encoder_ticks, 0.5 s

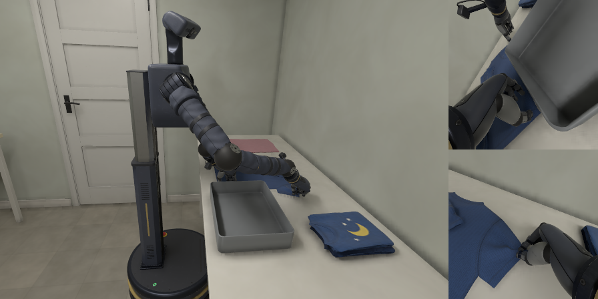R joints 41 41 -63 73 56 -30 36, 617 -219 16, 0 38 -93, 100 1 0, 0, tips 16 39 126, 16 52 126, 6 45 63, -10 43 56, -22 42 50. L joints 31 -8 -96 93 -6 -104 83, 292 -141 22, 2 17 -99, -99 14 0, 25, tips 15 -19 124, 15 -74 125, 6 -44 74, -10 -40 66, -21 -39 59. Torso joints 783. Base. Camera 135 -1159 592, 12 93 -35, 99 -12 4
2513,2518,1336,2883,2690,1706,2462,0,16,39,126,16,52,126,6,45,63,-10,43,56,-22,42,50,2396,1961,954,3101,1975,865,2989,25,15,-19,124,15,-74,125,6,-44,74,-10,-40,66,-21,-39,59,783,0,0,2048

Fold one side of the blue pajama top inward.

2512,2517,1335,2880,2692,1707,2460,0,19,75,108,23,20,108,6,45,63,-10,43,56,-22,42,51,2382,1956,961,3086,1961,875,2981,24,15,-20,124,14,-74,125,6,-44,74,-10,-40,66,-21,-39,59,783,0,0,2048
